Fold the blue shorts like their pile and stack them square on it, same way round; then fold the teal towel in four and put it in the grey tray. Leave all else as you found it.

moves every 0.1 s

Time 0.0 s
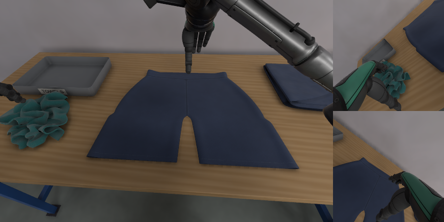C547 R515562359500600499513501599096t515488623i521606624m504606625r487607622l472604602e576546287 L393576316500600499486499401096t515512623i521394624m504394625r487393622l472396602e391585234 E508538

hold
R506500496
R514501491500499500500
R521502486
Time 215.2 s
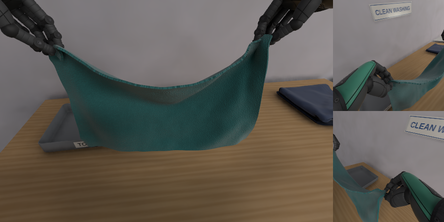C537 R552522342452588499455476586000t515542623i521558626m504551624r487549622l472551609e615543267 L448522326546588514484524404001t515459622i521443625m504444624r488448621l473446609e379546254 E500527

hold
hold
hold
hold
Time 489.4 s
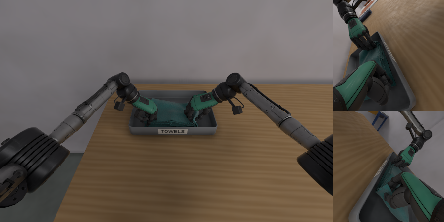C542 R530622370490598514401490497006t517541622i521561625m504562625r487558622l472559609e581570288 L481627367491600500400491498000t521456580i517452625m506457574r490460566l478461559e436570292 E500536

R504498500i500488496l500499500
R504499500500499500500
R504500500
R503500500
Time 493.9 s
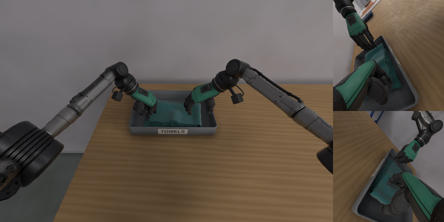C542 R533610369508598516400507506058t515510624i521583625m504584625r488584622l472586609e588564287 L481617368491600500400491498000t521456580i518452625m506457574r490460566l478461559e433567293 E500536

R502488497500501500500i500502500m500502500r500502500 L501478505
R502490497500502500500t500496500i500504500m500504500r500504500l501503499 L501479506
R502491497500502499500i500502500m500502500r500502500 L502480507
R503491497t501497500i500503500m500503500r500503500l500503499 L502482507
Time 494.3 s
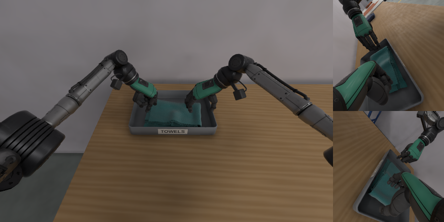C542 R534605368509598516401508509067t514506624i521588625m504588625r488588622l473590609e590563287 L482608370491600500400491498000t521456580i518452625m506457574r490460566l478461559e435561295 E500536

R503492496500501500500i500502500m500502500 L502484507
R502494497t500497500i500503500m500503500r500503500l500502499 L502487507
R502496497500501499500t500498500l500501500 L501489506
R501497499
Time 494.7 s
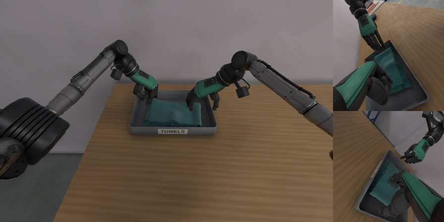C542 R535602367510598516401508510072t515503624i521590625m504590625r487591622l472592608e592563286 L483602374491600500400491498000t521456580i518452625m506457574r490460566l478461559e439556298 E500536

hold
L500500500
hold
R500499499t500499500i500501500m500501500l500501500 L500499499
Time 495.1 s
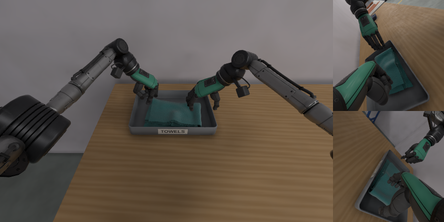C542 R535602367510598516401509510073t515503624i521591625m504591625r487591622l472593608e592562286 L483601374491600500400491498000t521456580i518452625m506457574r490460566l478461559e440555298 E500536

R502496498500502501500 L498496498500498500500
R504492496500504501500t500498500i500502500m500502500r500502500l500501499 L496492496500496499500
R506489494499506501500 L495489494501495499500
R507488493499506501500t500497500i500502500m500502500r500503500l500503499 L494488492501494499500
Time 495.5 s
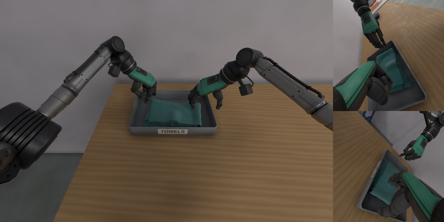C542 R537599365510598515402508517076t515501625i521593625m504593625r487593622l473591608e594562284 L481598372492600500401492492000t521456580i518452625m506457574r490460566l478461559e435558296 E500536

R508487493499507502500t500498500 L493487491500493499500
R509486492499508502500t500497500i500503500m500503500r500502500l499505498 L491487491500493499500
R510486490498508502500i500502500m500502500 L490487489500493499500
R511486488498508502500t500498500i500503500m500503500r500502500l500503499 L489487487500492498500
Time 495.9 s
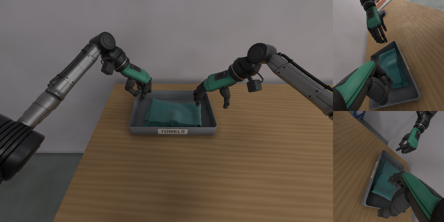C542 R541593361509599512404505527082t515498624i521595625m504595625r487595622l472595607e600561281 L477592368493600500402493481000t521456580i518452625m506457574r490460566l478461559e426562293 E500536

R513486487498508502500t500498500r500502500 L488486486500491498500
R514487486498509502500t500497500i500503500m500503500r500503500l500504498 L487486485500491499500e476504489
R515487484498509502500 L485487484500491499500
R516487483498509502500t500498500i500502500m500503500r500503499l500502499e520491482 L484488483500491499500
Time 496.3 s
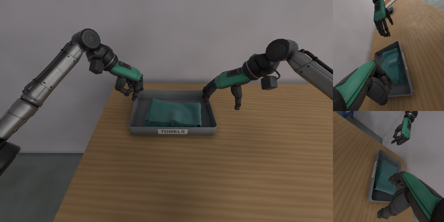C542 R547587355507599508408503540089t515495624i521599625m504598625r487598622l472599605e607559275 L471587361495600500406495468000t521456580i518452625m506457574r490460566l478461559e415565288 E500536

R517489482498509502500t500498500i500502500r500503499l500502499 L483489481500491498500
R518489482498510502500t500498500i500502500m500503500r500503500l500502499 L482490480500491498500
R519490480498510502500t500498500i500502500r500503500l500502499 L481491480500491499500
R519491480498509502500t500498500i500502500m500503500l500502499 L481491479499491499500
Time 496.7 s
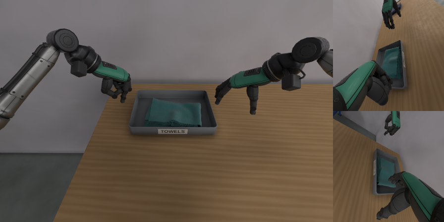C542 R555583346505600505415502553094t515492624i521601625m504601625r487602622l472601604e616555265 L463582353497600500411497455000t521456580i518452625m506457574r490460566l478461559e405568280 E500536

R519493480498508502500t500498500i500502500r500502500 L481492479499492499500
R519493479498508502500t500498499i500502500m500503500r500502500l500501499 L480493479500492499500
R519494479498508502500r500502500l500501499 L480495479500492499500
R518494480498508502500t500498500i500501500m500502500r500502500l500502499 L481496479500493499500
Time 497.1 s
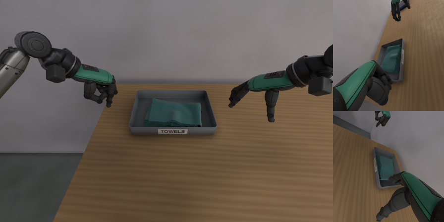C542 R563580338502600502422500563096t515490623i521603625m504604625r487604622l472602603e623550254 L455580343499600500417499444000t521456580i518452625m506457574r490460566l478461559e395568270 E500536

R517495482499507501500i500502500m500502500r500502500 L482496481500493499500
R517497482499506501500t500498499r500502500 L483496482499494499500
R515497484498505502500 L485497484499495499500
R512497487498504501500m500501500 L488498487500496500500
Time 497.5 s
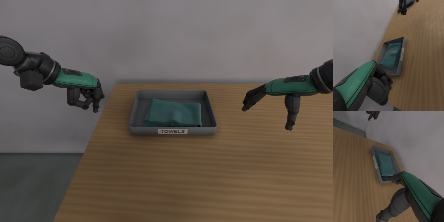C542 R570579330500600500428500570096t515488623i521604625m504606625r487607621l472604602e627542242 L448578336500600500422500437000t521456580i518452625m506457574r490460566l478461559e387567261 E500536

R507499492499503500500i500502499l500501500 L493499492500497500500
hold
hold
Ri500503499
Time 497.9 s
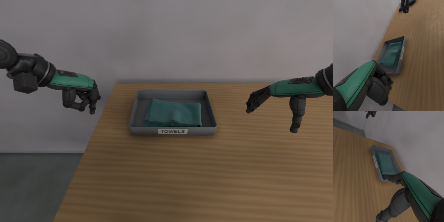C542 R571578329500600500430500571096t515488623i521602625m504606625r487607621l472603603e628540239 L446578335500600500424500435000t521456580i518452625m506457574r490460566l478461559e385566258 E500536

hold
hold
hold
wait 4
Lt499500508i499491502m500500504r500500501
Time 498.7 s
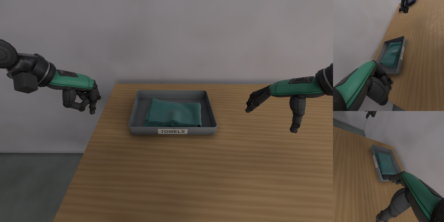C542 R571578329500600500429500571096t515488623i521604625m504606625r487607621l472603603e628540239 L447578335500600500424500436000t521456580i518452625m506457574r490460566l478461559e385566258 E500536

Lt498509530i499472505m499495523r500501513l501502506
Lt495533543i499456503m498472544r499493537l500500526
Lt495551534i502454499m498448544r497456553l497475546
Lt496546516i504470497m499448528r498439542l493445540
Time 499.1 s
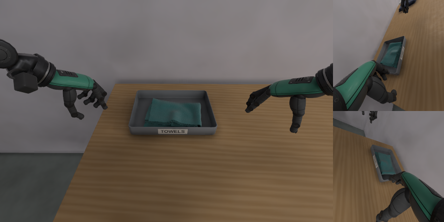C542 R571578329500600500429500571096t515488623i521604625m504606625r487607621l472603603e628540239 L447578335500600500424500436063t516492625i518407628m504421623r488440615l476453598e385566258 E500536

Lt498529501i504481496m500462508r499447518l494436516
Lt499512498m500482500r500469501l498460499
Lr500486498l500484495
Ll501495497
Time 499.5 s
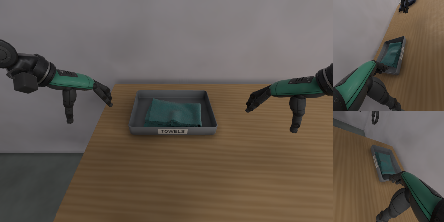C542 R571578329500600500429500571096t515488623i521604625m504606625r487607621l472603603e628540239 L447578335500600500424500436096t515511623i521396625m504395625r488396622l472400604e385566258 E500536

Ll500496498
Lt500501500
hold
hold
hold
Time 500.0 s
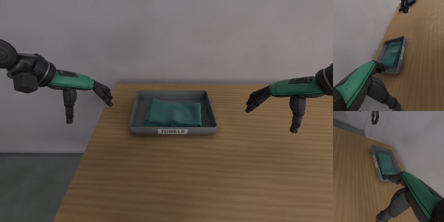C542 R571578329500600500429500571096t515488623i521604625m504606625r487607621l472603603e628540239 L447578335500600500424500436096t515513623i521396625m504394625r488393622l472396602e385566258 E500536

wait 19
E498500
E482497
E453492
E418486
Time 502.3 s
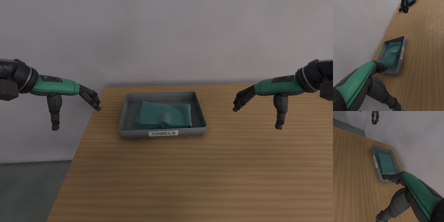C541 R560579336500600500422500563096t515488623i521604625m504606625r487607621l472603603e626540253 L435579328500600500431500428096t515513623i521396625m504394625r488393622l472396602e383566245 E494535

E390480
E376478
E380478
E400482
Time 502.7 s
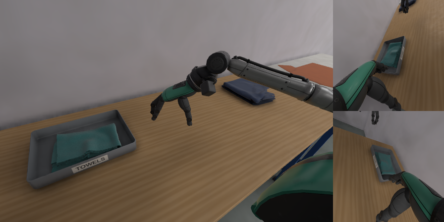C535 R501581351500600500402500517096t515488623i521604625m504606625r487607621l472603603e599543310 L396581284500600500475500403096t515513623i521396625m504394625r488393622l472396602e390568185 E465530

E435489
hold
hold
hold
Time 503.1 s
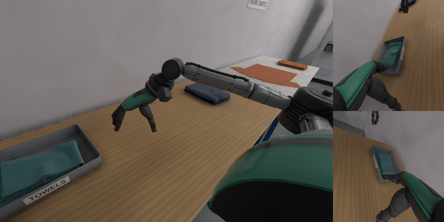C533 R481582349500600500400500501096t515488623i521604625m504606625r487607621l472603603e584544325 L388582265500600500491500400096t515513623i521396625m504394625r488393622l472396602e398569168 E455528

hold
hold
hold
hold
